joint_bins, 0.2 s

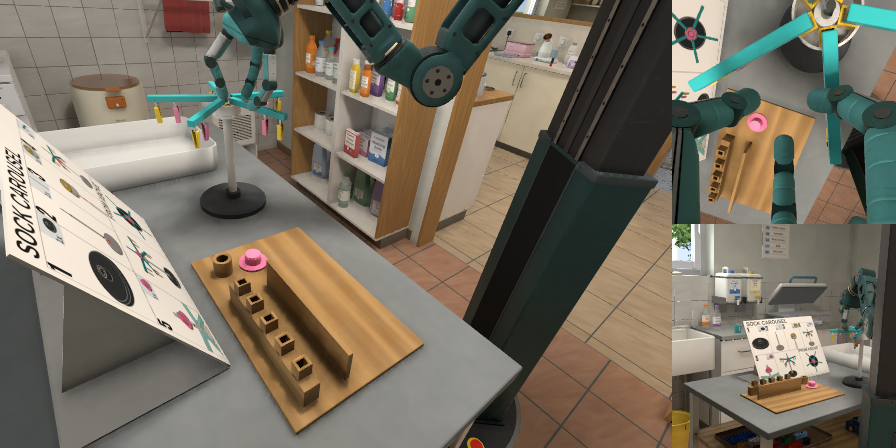R joints -4 20 113 14 -81 158, 566 50 269, 26 -2 -97, -86 -46 -22, 44, tips 0 -30 152, 26 15 152, -26 15 152. Torso joints 838. Base. Camera 378 701 449, -1 -83 -56, -99 -5 9

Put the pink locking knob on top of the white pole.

123 114 130 151 146 101 80 128 128 128 128 128 128 128 128 128 128 128 128 128
